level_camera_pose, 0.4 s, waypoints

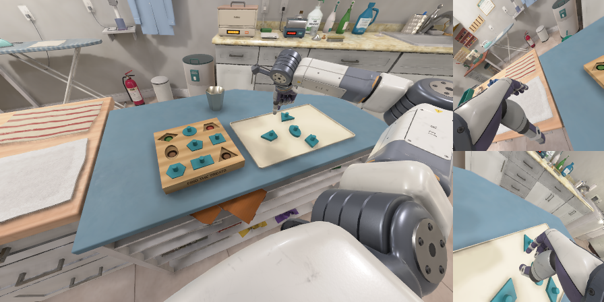R 218 352 578, 0 100 0, 56 0 83, 15, tips 15 26 124, 15 69 126, 6 43 74, -10 40 66, -21 39 59. L -438 138 203, 0 100 0, 54 0 -84, 96, tips 15 12 123, 21 -106 124, 4 -106 125, -13 -107 122, -28 -104 102. Base. Camera 1391, 0 73 68, 100 0 0
R555588394500600500556500583015t500500500i500500500m500500500r500500500l500500500 L391535301500600500554500416096t500500500i500500500m500500500r500500500l500500500 B500500500

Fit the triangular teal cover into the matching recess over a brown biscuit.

R572593409500600500551500586015i500500499l499500500 L390535301
